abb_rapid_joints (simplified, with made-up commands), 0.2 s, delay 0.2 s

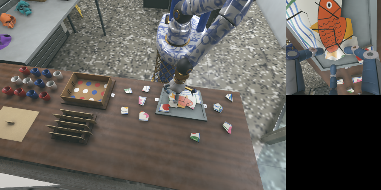R joints -43 49 -46 128 70 35 -4, 409 16 40, 0 -1 -100, 61 -79 1, 58, tips 0 -36 137, 33 20 141, -31 18 137. Torso joints 587. Base. Camera 873 -97 753, -52 -8 -85, -15 99 0
MoveAbsJ [-43.1,49.1,-45.9,128.1,69.7,34.6,-4.5], v10, fine, tool0;
g_MoveTo 57.8;
Set_thumb [0.0,-36.1,137.1];
Set_index [33.2,20.0,141.3];
Set_middle [-30.9,18.1,136.9];
Set_torso [587.4];
Set_base [0.0,0.0,0.0];

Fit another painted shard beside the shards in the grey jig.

MoveAbsJ [-42.5,48.6,-45.2,128.4,70.3,34.0,-6.8], v20, fine, tool0;
g_MoveTo 51.2;
Set_thumb [0.0,-33.9,135.1];
Set_index [28.2,16.2,133.9];
Set_middle [-26.9,15.1,132.9];
Set_base [0.2,0.0,0.0];
